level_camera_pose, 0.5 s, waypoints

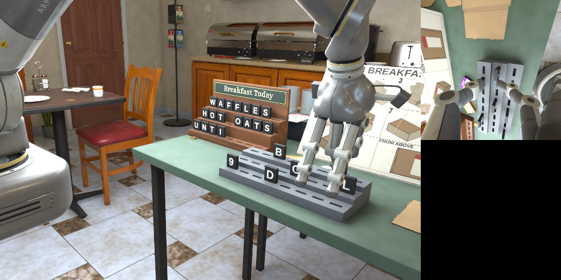R 277 225 643, 23 94 24, -66 33 -67, 23, tips 0 -24 176, 30 125 157, 0 22 178, -30 125 157. Base. Camera 340, 0 29 96, 100 -1 0
R569556411523594524434533433023t500500500i500500500m500500500r500500500 B500500500

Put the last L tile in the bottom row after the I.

R570560409523594523434533433023r500499500
